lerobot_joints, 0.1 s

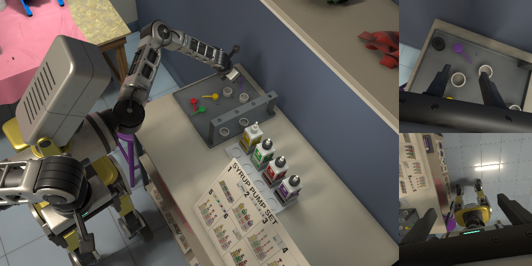R joints 161 4 -124 64 -19 107 -131, 340 -25 586, 0 0 -100, 0 -100 0, 110. L joints 70 133 -118 82 80 -28 54, -53 777 124, -4 53 -85, 100 1 -4, 52. Torso joints 482. Base. Camera 642 -20 1302, -40 36 -84, 62 78 4
{"right_j1.pos": 160.9, "right_j2.pos": 3.7, "right_j3.pos": -123.6, "right_j4.pos": 64.4, "right_j5.pos": -18.6, "right_j6.pos": 106.8, "right_j7.pos": -131.0, "right_grip.pos": 100, "left_j1.pos": 69.7, "left_j2.pos": 132.9, "left_j3.pos": -117.6, "left_j4.pos": 81.6, "left_j5.pos": 80.0, "left_j6.pos": -28.2, "left_j7.pos": 54.0, "left_grip.pos": 47, "t1.pos": 481.7, "forward.pos": 0.0, "left.pos": 0.0, "turn_left.pos": 0.0}

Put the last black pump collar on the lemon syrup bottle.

{"right_j1.pos": 160.9, "right_j2.pos": 3.7, "right_j3.pos": -123.6, "right_j4.pos": 64.3, "right_j5.pos": -18.6, "right_j6.pos": 106.8, "right_j7.pos": -131.0, "right_grip.pos": 100, "left_j1.pos": 77.1, "left_j2.pos": 131.8, "left_j3.pos": -127.0, "left_j4.pos": 73.2, "left_j5.pos": 71.7, "left_j6.pos": -22.3, "left_j7.pos": 63.8, "left_grip.pos": 47, "t1.pos": 481.6, "forward.pos": 0.0, "left.pos": 0.0, "turn_left.pos": 0.0}
